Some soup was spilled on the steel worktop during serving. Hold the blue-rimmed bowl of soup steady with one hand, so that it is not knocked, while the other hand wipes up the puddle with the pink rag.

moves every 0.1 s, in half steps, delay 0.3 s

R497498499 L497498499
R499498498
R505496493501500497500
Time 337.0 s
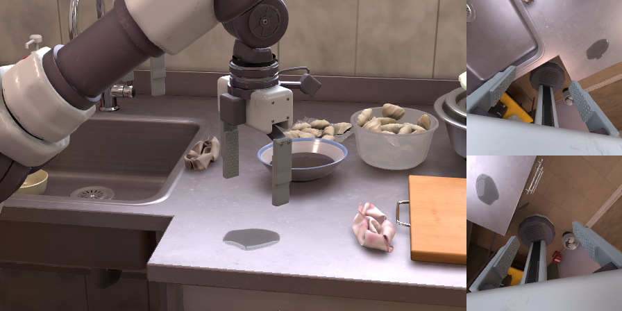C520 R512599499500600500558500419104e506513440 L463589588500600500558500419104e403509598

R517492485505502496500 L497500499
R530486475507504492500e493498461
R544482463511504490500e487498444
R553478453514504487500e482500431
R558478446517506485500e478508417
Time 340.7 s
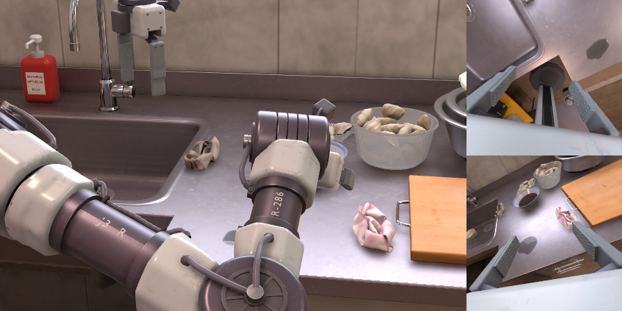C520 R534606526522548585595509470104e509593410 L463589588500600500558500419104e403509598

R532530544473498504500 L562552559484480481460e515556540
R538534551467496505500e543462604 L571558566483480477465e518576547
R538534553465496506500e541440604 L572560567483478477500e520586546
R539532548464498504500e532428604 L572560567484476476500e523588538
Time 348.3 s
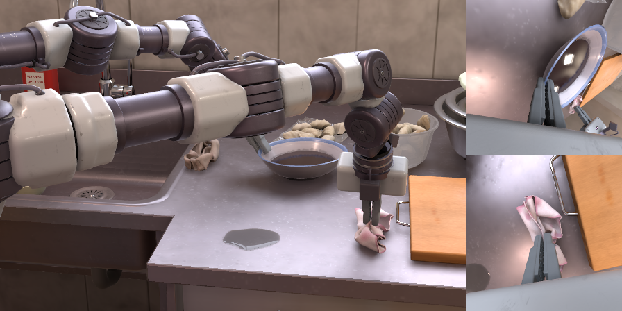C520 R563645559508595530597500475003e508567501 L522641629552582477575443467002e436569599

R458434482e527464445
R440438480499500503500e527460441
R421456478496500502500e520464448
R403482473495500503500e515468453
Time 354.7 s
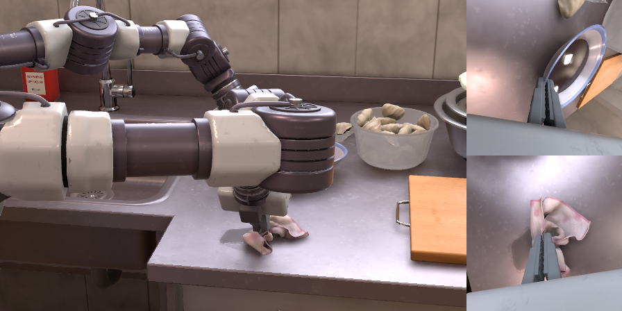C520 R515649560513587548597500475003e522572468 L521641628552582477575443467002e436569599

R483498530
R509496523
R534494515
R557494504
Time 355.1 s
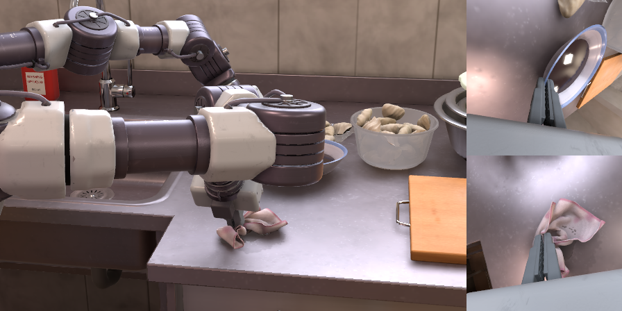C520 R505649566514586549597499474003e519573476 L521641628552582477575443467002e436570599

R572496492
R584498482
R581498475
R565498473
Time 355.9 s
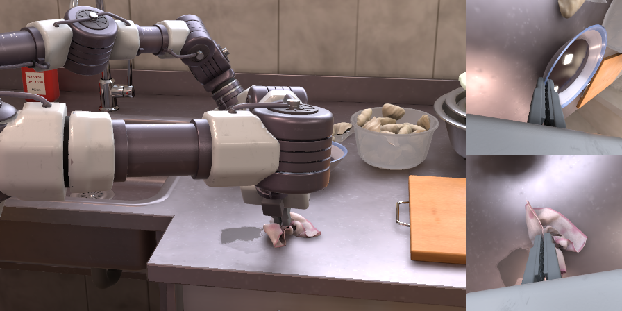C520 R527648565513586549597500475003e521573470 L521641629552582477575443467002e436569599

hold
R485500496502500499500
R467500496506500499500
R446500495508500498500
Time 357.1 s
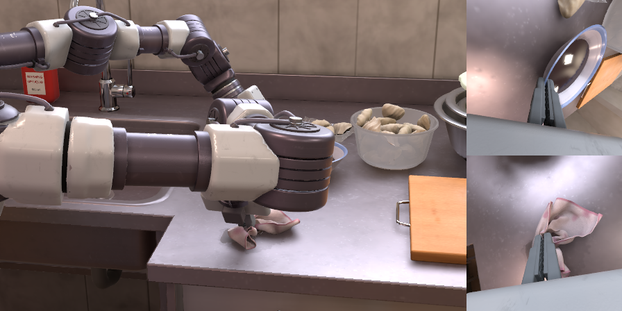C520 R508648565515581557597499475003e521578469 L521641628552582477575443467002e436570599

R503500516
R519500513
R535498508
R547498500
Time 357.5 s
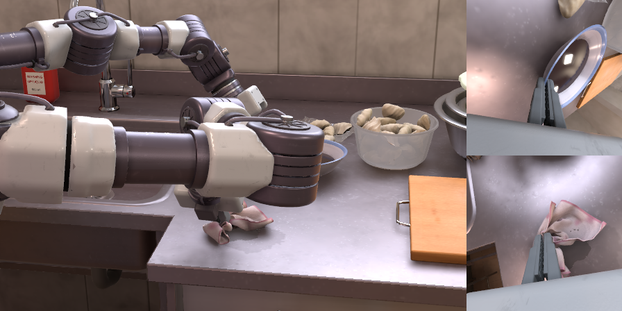C520 R499648570516580558597500475003e519579476 L521641629552582477575443467002e436570599

R554500492
R551500487
R547500482
R535500481
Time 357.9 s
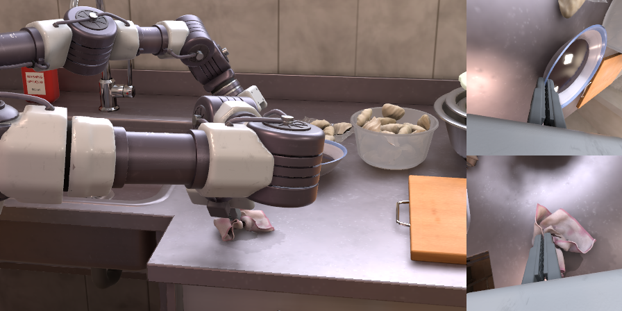C520 R505648572515580558597500475003e519579475 L521641629552582476575443467002e436570599

R522500481
R506502484
R489502487
R472502491
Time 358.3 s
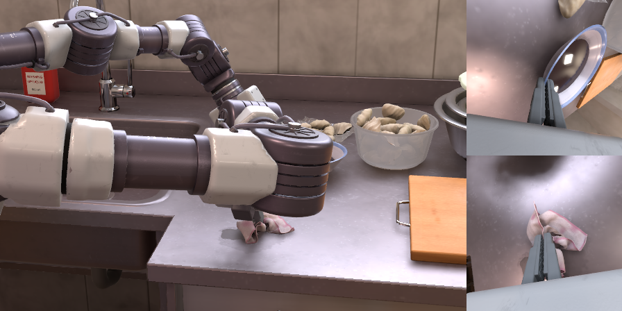C520 R514648569515580558597500475003e521579469 L521641629552582477575443467002e436570599

R457502498
R447502505
R443502512
R446502517
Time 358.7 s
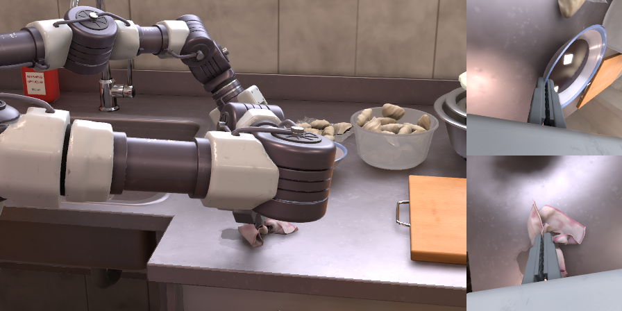C520 R514648566516580558597500475003e521580467 L521641629552582477575443467002e436570599

R450500522
R464500522
R477500522
R496500520
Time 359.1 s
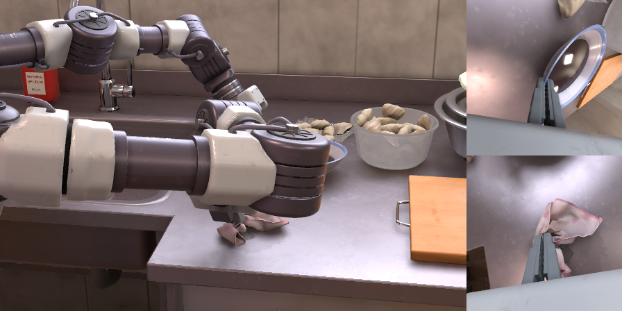C520 R504648569516580558597500475003e520581472 L521641628552582477575443467002e436570599

R511500515
R528498509
R540498501
R555500494
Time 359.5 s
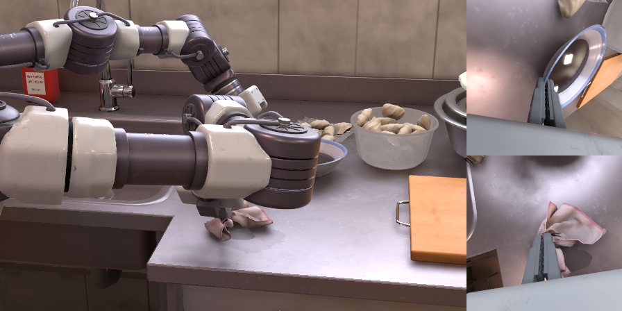C520 R500648573515580558597500475003e518581478 L521641629552582477575443467002e436570599

R566500486
R569500478
R569500473
R559500474
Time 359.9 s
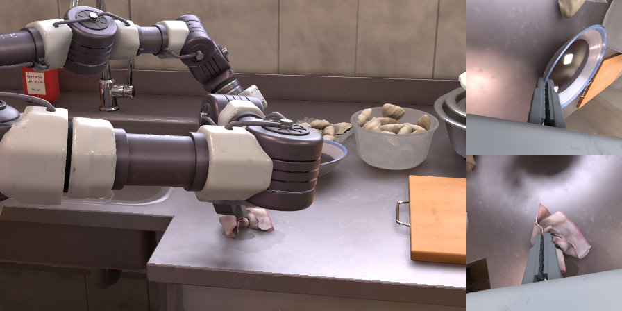C520 R508648574515580558597500475003e519581476 L521641629552582476575443467002e436570599

R544502477
R524502484
R510500493500500500500
hold
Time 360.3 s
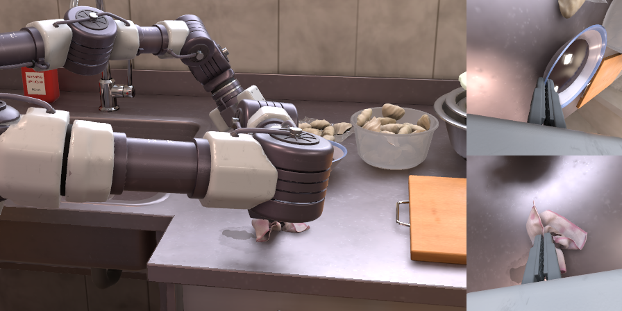C520 R522648570515580558597500475003e521581468 L521641629552582477575443467002e436570599

hold
hold
R492502493498500501500
R476504478488500503500
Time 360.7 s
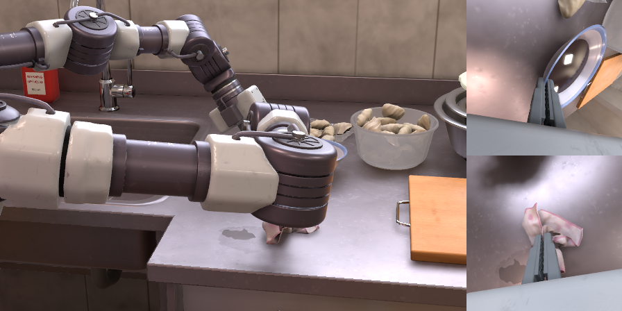C520 R525648568515580558597500475003e521581465 L521641629552582477575443467002e436570599

R459504464478500504500
R439504460472498507500
R430502465470500508500
R423500473470500508500
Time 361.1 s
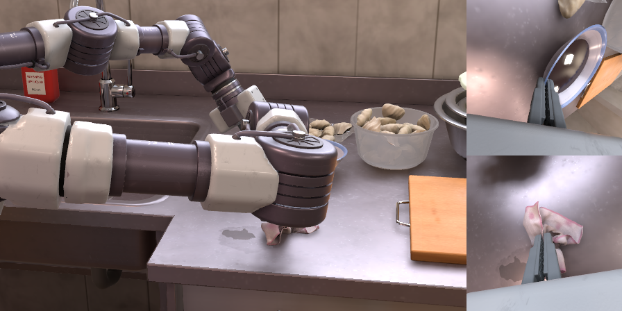C520 R524648566515581556597500475003e521580465 L521641629552582477575443467002e436570599

R421498478472500507500
R425498483472500507500
R435498485472500507500
R448502485472500507500
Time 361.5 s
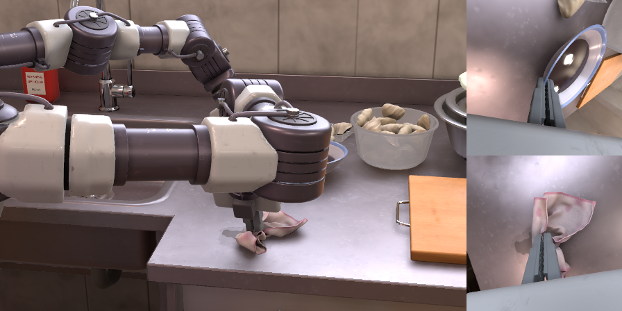C520 R511649559510591540597500475003e520575474 L522641629552582477575443467002e436570599

R467502487476500505500
R495502494486500502500
R520502499
R536502496
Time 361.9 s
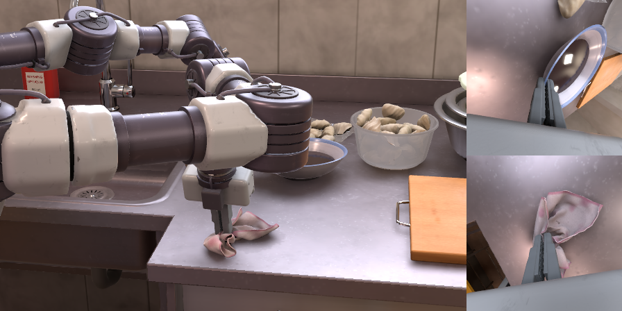C520 R498649556505597522597500475003e516572487 L521641629552582476575443467002e436570599

R541502489500500500500
R542502482
R537500480
R526500476
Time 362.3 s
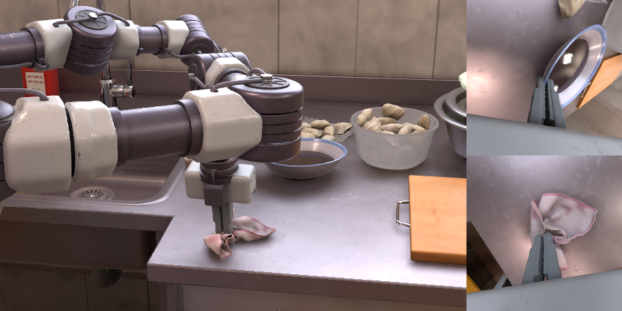C520 R501650556504599515597500475003e514570490 L521641629552582476575443467002e436570599

R512498479
R497496484
R481496489
R467498496
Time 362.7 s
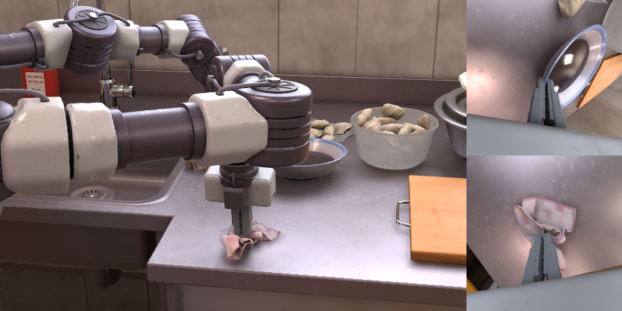C520 R508650553504599515597500475003e517570485 L521641629552582477575443467002e436570599

R459498502
R453500509
R456502514
R464502517
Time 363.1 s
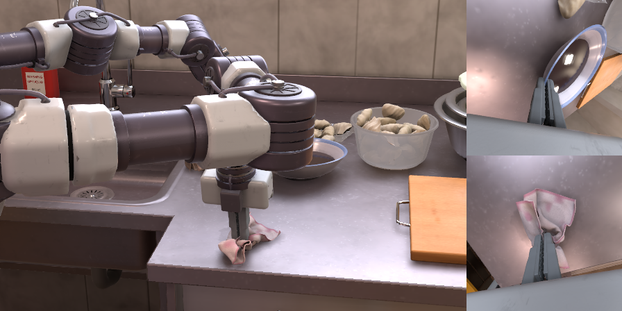C520 R506650550504599515597500475003e517570484 L521641629552582477575443467002e436570599

R476502518
R491502518
R505504515
R522506509
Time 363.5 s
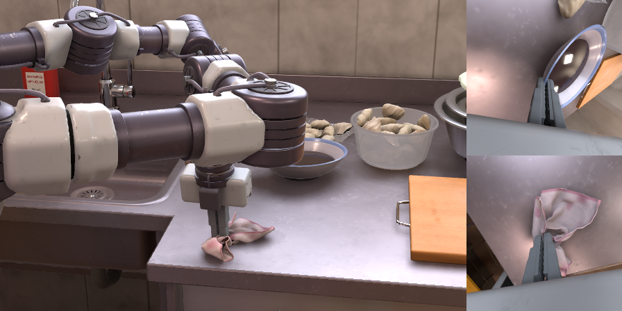C520 R497650553504599515597500475003e515571489 L521641629552582477575443467002e436569599

R537506502
R554506492
R566506484
R575504475
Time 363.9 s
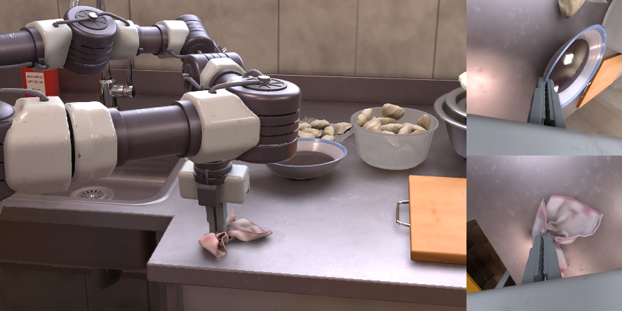C520 R498650557504599515597500475003e513571492 L521641629552582477575443467002e436570599

R573504472
R562502472
R544500477
R524500484
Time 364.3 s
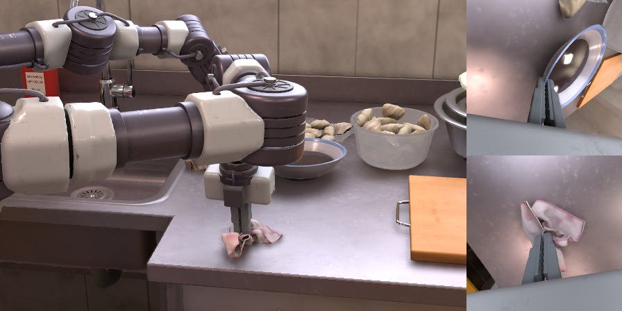C520 R509650555504599515597500475003e516571487 L521641629552582476575443467002e436570599

R509500491
hold
hold
R505488497e499484507
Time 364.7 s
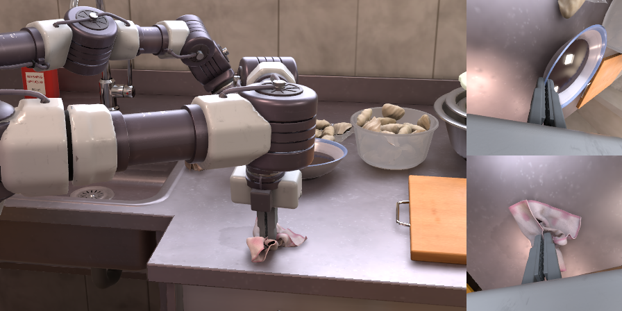C520 R519650551504599515597500475003e518570482 L521641629552582477575443467002e436570599

R514474498e501466506
R530452503e498440505
R545438505502500499500e495432507
R567440510506500499500e492430506
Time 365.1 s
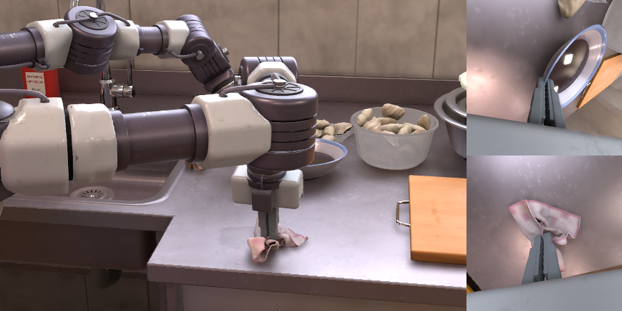C520 R519649551504599515597500475003e518569482 L521641629552582477575443467002e436569599

R585456515510500497500e491450509
R604472519513500496500e492482515
R609488519515500495500e492508524
R606506518513500496500e488524535 L495498494
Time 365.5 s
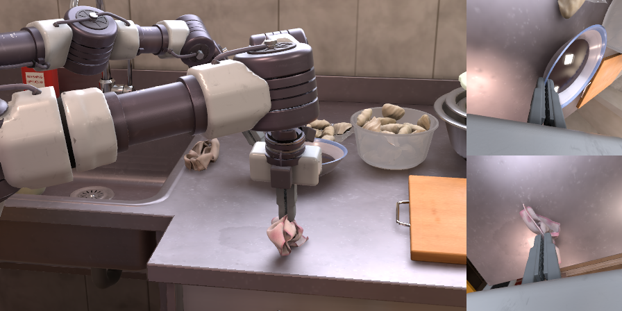C520 R528639553504599517597500475003e517556482 L521641629552582477575443467002e436569599

R594520515512500497500
R568534512509500496500
R543542506
R519538502
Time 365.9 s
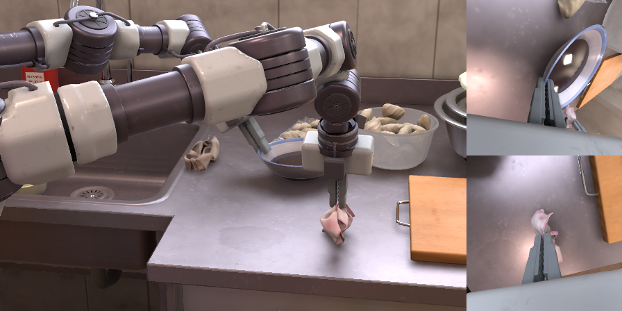C520 R551636557506596526597500475003e515554486 L521641629552582477575443467002e436569599

R504526498502500499500
R496514497
R495506494
hold
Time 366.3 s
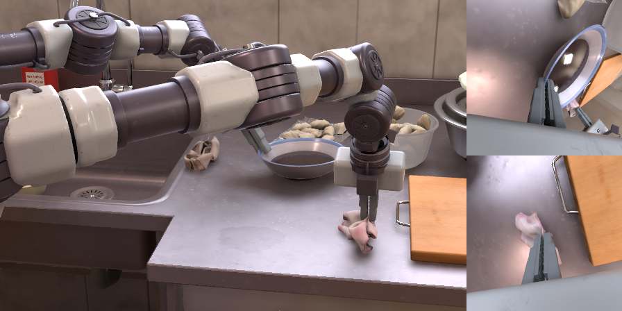C520 R562644559508595529597500475003e512562495 L522641629552582477575443467002e436569599

hold
hold
hold
R491500491
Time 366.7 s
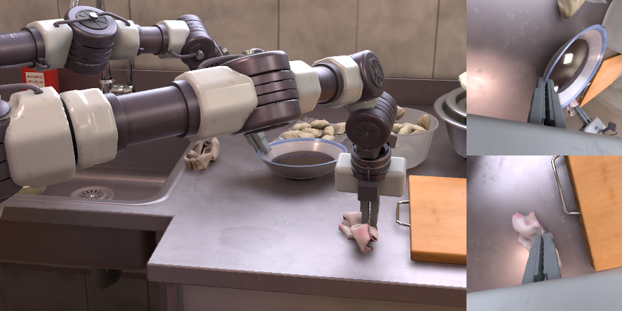C520 R562645559508595530597500475003e512563495 L522641629552582477575443467002e436569599

hold
R492498493
hold
hold
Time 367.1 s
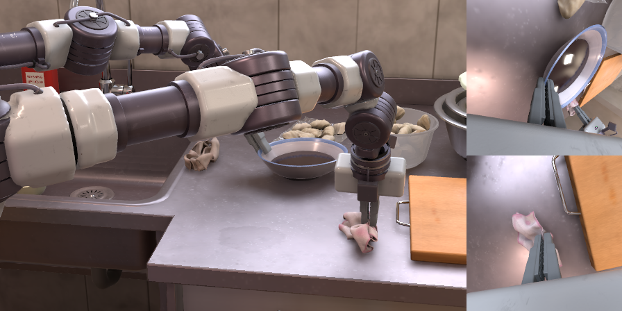C520 R562646559508595530597500475003e512563494 L522641629552582477575443467002e436570599

hold
R493496495500500500540 L492496493500500500530
R495496494500500500540
R496494495500500500540
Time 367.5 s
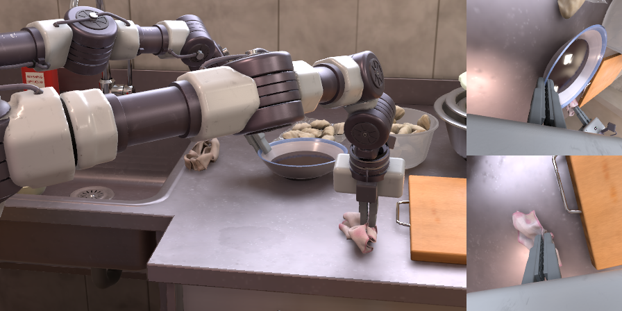C520 R562645558508595530597500475003e513563493 L522641629552582477575443467002e436570599

R496494495500500500540
R494490496500500500539 L491494495
R495484494 L488488497
R494472492 L480476501
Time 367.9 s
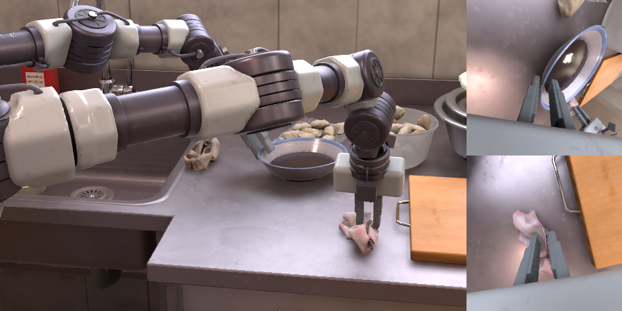C520 R562645558508595530597500475021e513563493 L521641628552582477575443467023e436569600

R493458490500500500540 L472466502500500500540
R487446486500500500540 L467450505500500500540
R481436483500500500538 L465438506500500500540
R474426477 L465426506500500500540
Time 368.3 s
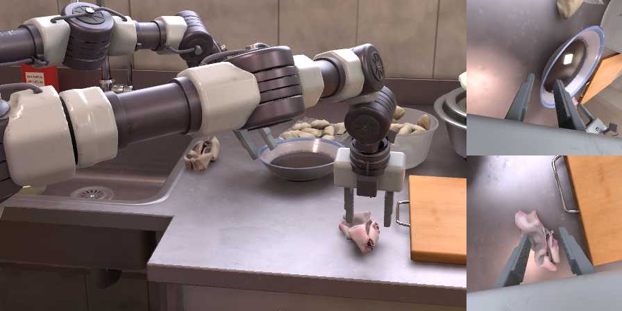C520 R562642558508595530597500475057e513561492 L520639629552582477575443467036e434567601

R466422472 L467418505500500500540
R464428471e507452459 L471418505500500500540
R465436473 L475424503500500500532
R473452480 L480444501
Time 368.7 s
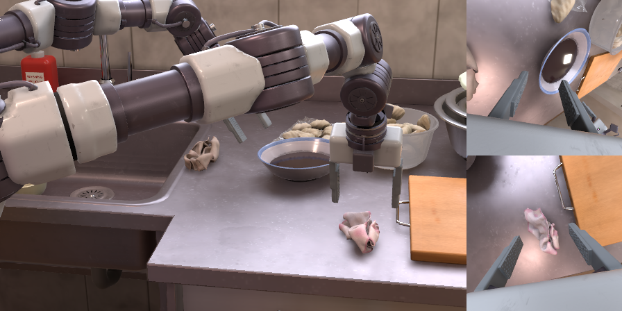C520 R559629556508595530597500475093e515552485 L514627632553582477575442467063e426559608

R482470486 L488466497
R492486493 L494486496
L496496497
hold
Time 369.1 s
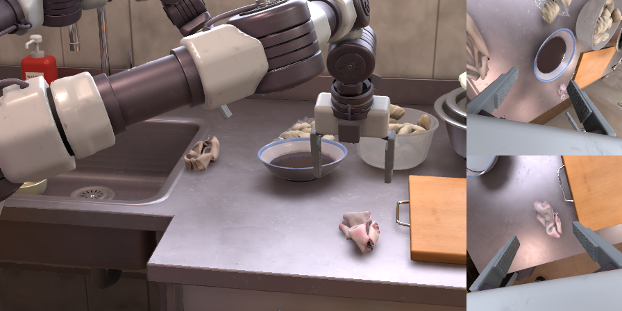C520 R552616551508595530597499475104e517543476 L510612633553582477575442466099e421549609

hold
hold
hold
hold
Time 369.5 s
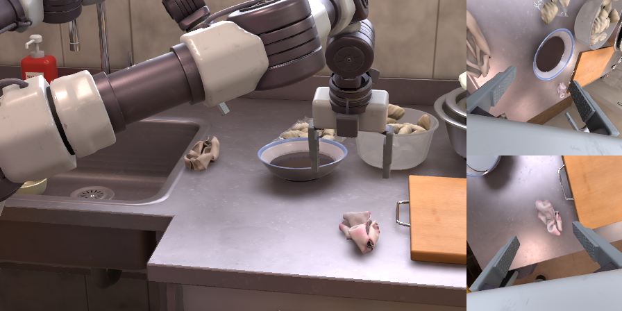C520 R552614550508595530597500475104e517542475 L509610634553582477575443467104e421548609

R500498500 L498500496
hold
L498500496
hold
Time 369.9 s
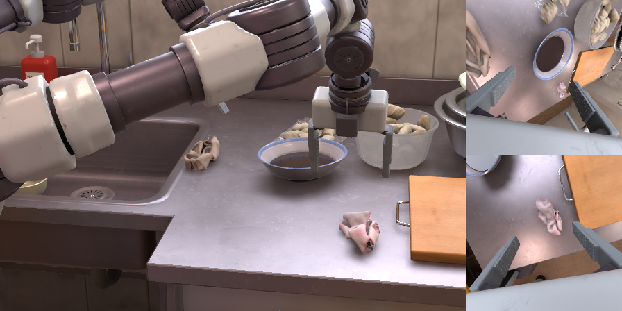C520 R552614550508595530597500475104e517542475 L509610634553582477575443467104e421548609

hold
hold
hold
hold
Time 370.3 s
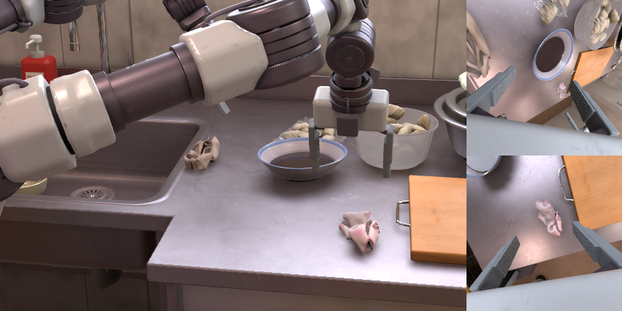C520 R552614550508595530597500475104e517542476 L510610634553582477575443467104e422548608

hold
hold
hold
hold
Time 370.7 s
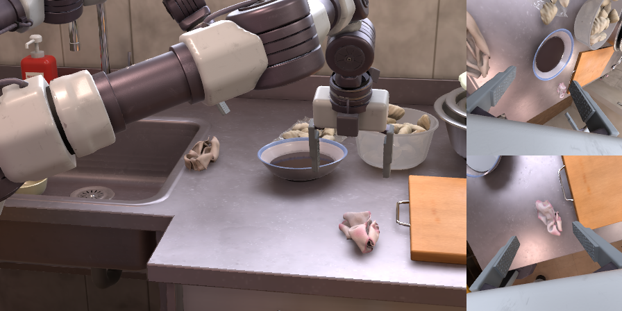C520 R552614550508595530597500475104e517542476 L510610634553582477575443467104e422548608

hold
hold
hold
hold
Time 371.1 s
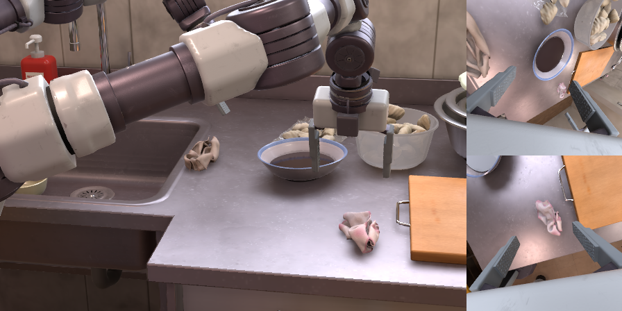C520 R552614550508595530597500475104e517542476 L510610634553582477575443467104e422548608

hold
hold
hold
hold
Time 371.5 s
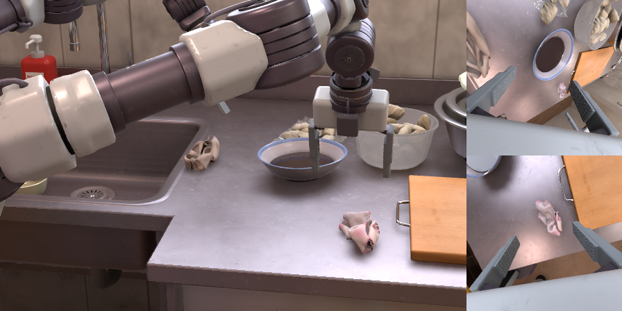C520 R552614550508595530597500475104e517542476 L510610634553582477575443467104e422548608

done
